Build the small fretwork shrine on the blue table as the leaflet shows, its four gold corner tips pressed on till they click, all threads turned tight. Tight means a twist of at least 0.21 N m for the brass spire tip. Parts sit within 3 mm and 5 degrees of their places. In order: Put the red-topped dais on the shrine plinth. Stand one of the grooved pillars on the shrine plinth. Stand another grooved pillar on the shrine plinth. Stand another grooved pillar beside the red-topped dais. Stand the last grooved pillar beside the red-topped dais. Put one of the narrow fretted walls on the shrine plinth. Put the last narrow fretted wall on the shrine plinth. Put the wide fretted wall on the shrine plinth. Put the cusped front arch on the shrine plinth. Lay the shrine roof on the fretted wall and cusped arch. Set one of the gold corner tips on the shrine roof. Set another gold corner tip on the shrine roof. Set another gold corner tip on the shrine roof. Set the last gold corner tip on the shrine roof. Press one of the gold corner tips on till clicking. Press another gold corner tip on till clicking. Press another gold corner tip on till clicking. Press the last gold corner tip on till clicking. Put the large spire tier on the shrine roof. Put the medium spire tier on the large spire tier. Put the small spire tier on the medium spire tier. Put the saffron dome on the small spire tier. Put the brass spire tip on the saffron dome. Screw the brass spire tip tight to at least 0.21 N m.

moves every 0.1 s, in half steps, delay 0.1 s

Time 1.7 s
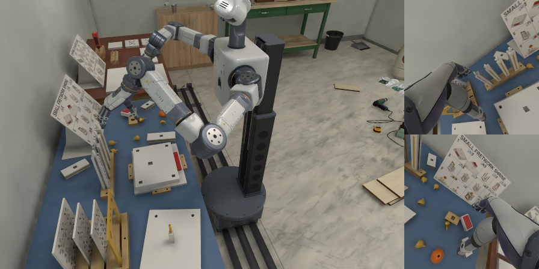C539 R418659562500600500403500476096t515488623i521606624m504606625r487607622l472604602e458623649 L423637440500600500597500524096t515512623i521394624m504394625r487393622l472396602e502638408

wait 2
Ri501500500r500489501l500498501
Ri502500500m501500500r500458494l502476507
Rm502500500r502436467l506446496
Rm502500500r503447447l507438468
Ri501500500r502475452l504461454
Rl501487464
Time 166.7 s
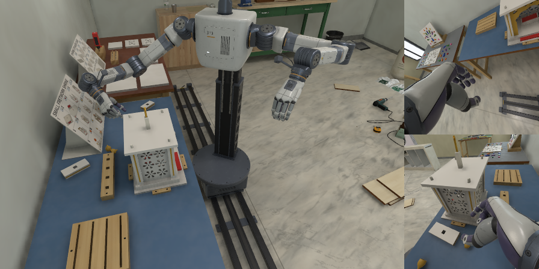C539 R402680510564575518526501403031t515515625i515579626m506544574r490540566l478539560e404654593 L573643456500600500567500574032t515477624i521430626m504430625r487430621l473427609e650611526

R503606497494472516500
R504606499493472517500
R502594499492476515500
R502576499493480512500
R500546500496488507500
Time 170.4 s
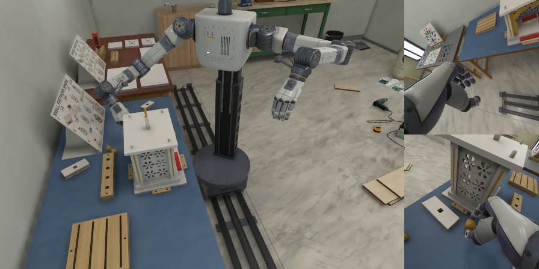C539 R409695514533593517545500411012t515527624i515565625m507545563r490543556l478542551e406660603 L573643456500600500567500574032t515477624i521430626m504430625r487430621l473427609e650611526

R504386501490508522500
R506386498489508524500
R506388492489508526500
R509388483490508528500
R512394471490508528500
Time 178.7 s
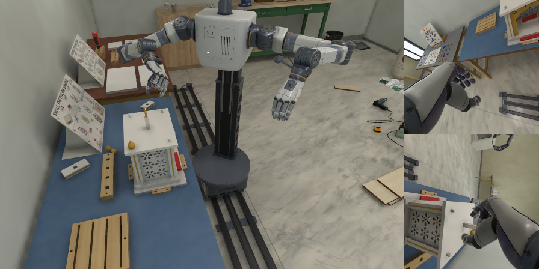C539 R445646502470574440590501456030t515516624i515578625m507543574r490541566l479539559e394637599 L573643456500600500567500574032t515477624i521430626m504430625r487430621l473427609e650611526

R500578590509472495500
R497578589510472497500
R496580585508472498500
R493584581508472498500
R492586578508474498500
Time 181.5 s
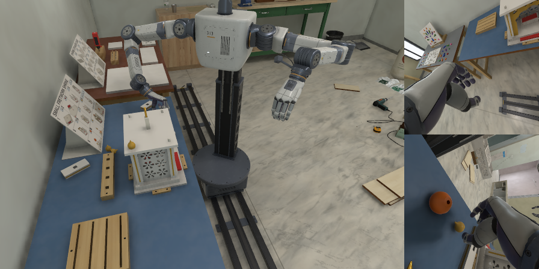C539 R439712554512585448598500522024t515520624i515574625m507543573r490541565l479539559e394625638 L573643456500600500567500574032t515477624i521430626m504430625r487430621l473427609e650611526

R504546480t500508500i500492500m500500501r500500501l500500501
R504532484t500510501i500490501
R502516491t500499501i500501501
Rt500504499i500495499m500500499r500500499l501500499
Rt501509497i501490497m500500497r500500497l501500497
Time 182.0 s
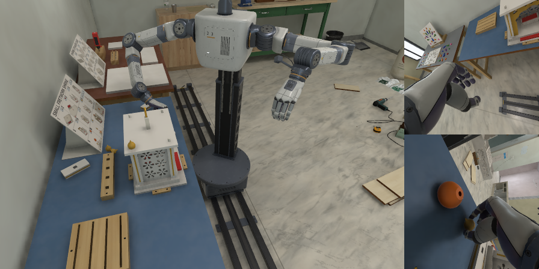C539 R440720551513585449597499523015t515526625i515569626m506543574r490540566l478539560e395635633 L573643456500600500567500574032t515477624i521430626m504430625r487430621l473427609e650611526

Rt501516496i502484496
Rm500500497r500500497l501500497
Rm500500497r500500497l501501497
Rm500500497
Rm500500497r500500497l500500498
Rm500500497r500501497l500500498
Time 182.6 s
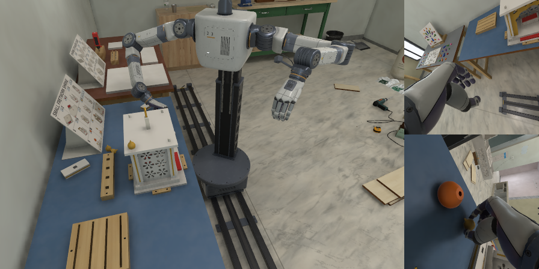C539 R440720551512585448597500523011t515528624i516566625m507543568r490540561l479540555e395635633 L573643456500600500567500574032t515477624i521430626m504430625r487430621l473427609e650611526

hold
Rm500500497r500501497l500501498
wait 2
R500488500t503521493i503479493m500501499r500501499l500501499
R500474500500502500500t503527491i504474490
R503454497507512502500t503527490m500501499
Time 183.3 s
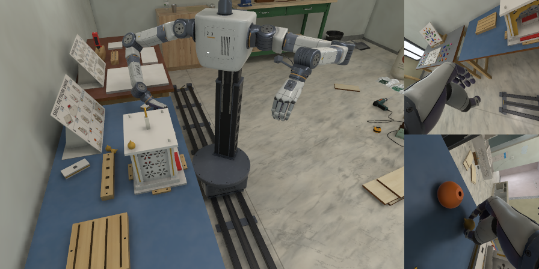C539 R440720551512585449597500523011t515528624i516566625m507544564r490541557l478541552e395635633 L573643456500600500567500574032t515477624i521430626m504430625r487430621l473427609e650611526

R507440494513522502500t503527490i502473489m500501499r499501499
R509434489518528503500
R510440484520532502500t506527490
R514448477521534500500
R517454472520534498500
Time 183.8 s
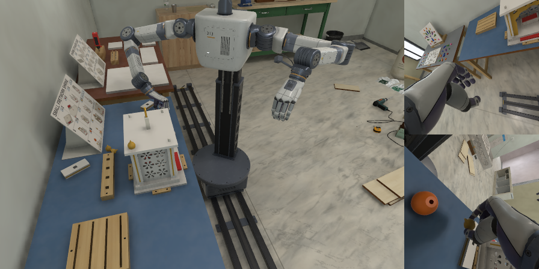C539 R441706549502590457600501505011t515529624i515565625m507545563r489543556l478542551e393626635 L573643456500600500567500574032t515477624i521430626m504430625r487430621l473427609e650611526

R521460466522534497500
R524466463522534497500
R527474458522534496500
R528482454519534494500
R531488449519534494500
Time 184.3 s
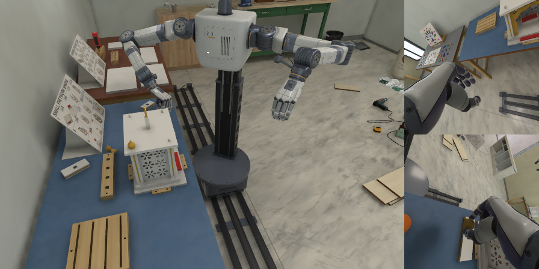C539 R446697541493597475597501476011t516529624i515565625m507545563r489543556l478542551e392631628 L573643456500600500567500574032t515477624i521430626m504430625r487430621l473427609e650611526

R532494447519534492500
R535498442520534490500
R535500442518532490500t502527490
R531502451514526492500
R523502464511520495500
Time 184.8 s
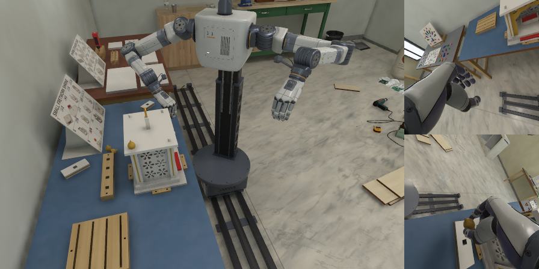C539 R454695528496600494586501449011t516529624i515565625m507545563r489543556l478542551e395644612 L573643456500600500567500574032t515477624i521430626m504430625r487430621l473427609e650611526

R511500482505512496500
hold
hold
hold
hold
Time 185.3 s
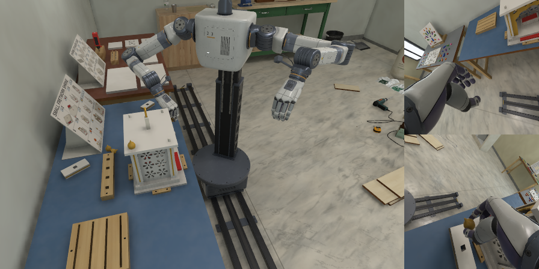C539 R457695524498600499581501441011t516529624i515565625m507545563r489543556l478542551e397647607 L573643456500600500567500574032t515477624i521430626m504430625r487430621l473427609e650611526

B500500496
B500500483
R500500500 B500500466
B500500450
B500500440
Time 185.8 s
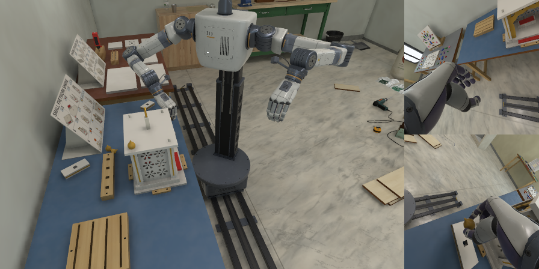C539 R454695527498600499578501437011t516529624i515565625m507545563r489543556l478542551e397647614 L566643454500600500571500571032t515477624i521430626m504430625r487430621l473427609e646611520

B500500436
B500500438
B500500447
B500500461
Rt501527490 B500500479
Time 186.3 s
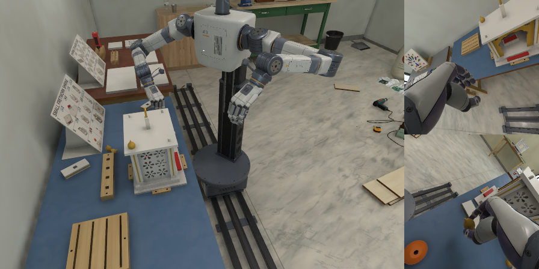C539 R438695547498600499562501421011t516529624i515565625m507545563r489543556l478542551e402647644 L530643450500600500585500553032t515477624i521430626m504430625r487430621l473427609e624611497

R502500499
hold
hold
hold
hold
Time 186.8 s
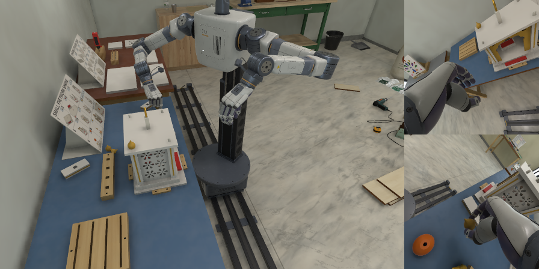C539 R436695550498600499559501419011t514529624i515565625m507545563r489543556l478542551e404647648 L525643450500600500587500550032t515477624i521430626m504430625r487430621l473427609e620611494

R500490490502506496500
R506476477504514492500
R510460462508524487500
R510450452510532483500
R510444447511536480500
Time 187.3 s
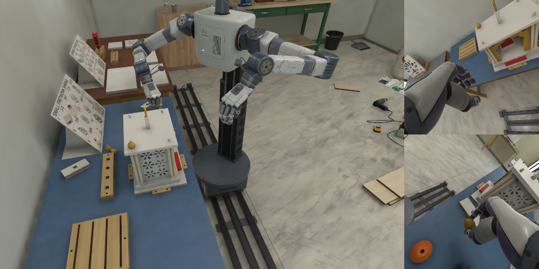C539 R437691546503600502551501414011t514529624i515565625m507545563r489543556l478542551e403648644 L524643450500600500587500550032t515477624i521430626m504430625r487430621l473427609e620611494

R510444447510536479500
R511444449508536480500
R511446449505536479500t504527490
R511444449505536479500
R509444450502534479500
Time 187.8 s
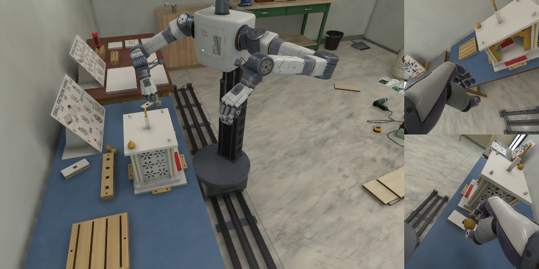C539 R440677533522597506523501403011t514529624i515565625m507545563r489543556l478542551e403650631 L524643450500600500587500550032t515477624i521430626m504430625r487430621l473427609e620611494

R511444449501534477500
R511446449500536478500
R510446452500536478500
R510446452497536478500
R510446452497536478500
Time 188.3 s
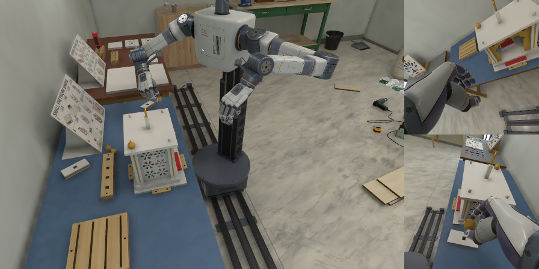C539 R444663520541591498492501400011t514529624i515565625m507545563r489543556l478542551e403649620 L524643450500600500587500550032t515477624i521430626m504430625r487430621l473427609e620611494

R512444450495536479500
R513446452495536479500
R513452455492534478500
R512458458491534480500t505527490
R512468460489536481500
